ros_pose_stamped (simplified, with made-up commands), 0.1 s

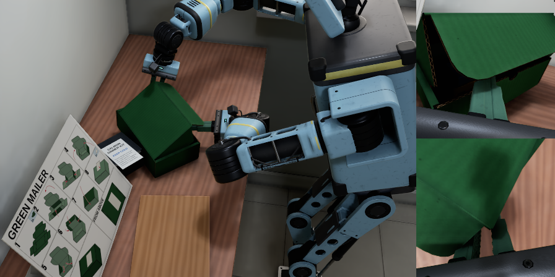R 607 -142 968, 23 13 -96, 97 1 24, 14. L 468 -16 939, 100 1 -8, 1 -100 1, 0. Base. Camera 315 1189 1982, 6 -74 -67, -100 -10 2
right_pose: {position: {x: 0.6069, y: -0.1420, z: 0.9681}, orientation: {x: 0.692, y: 0.710, z: 0.127, w: 0.040}}
right_gripper: {position: 0.0141}
left_pose: {position: {x: 0.4677, y: -0.0163, z: 0.9393}, orientation: {x: -0.736, y: -0.007, z: -0.677, w: 0.001}}
left_gripper: {position: 0.0000}
base: {forward: 0.0000, left: 0.0000, turn_left: 0.000}

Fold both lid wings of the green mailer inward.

right_pose: {position: {x: 0.6100, y: -0.1415, z: 0.9679}, orientation: {x: 0.694, y: 0.705, z: 0.132, w: 0.070}}
left_pose: {position: {x: 0.4673, y: -0.0162, z: 0.9394}, orientation: {x: -0.736, y: -0.007, z: -0.677, w: 0.000}}
base: {forward: -0.0001, left: -0.0001, turn_left: -0.001}
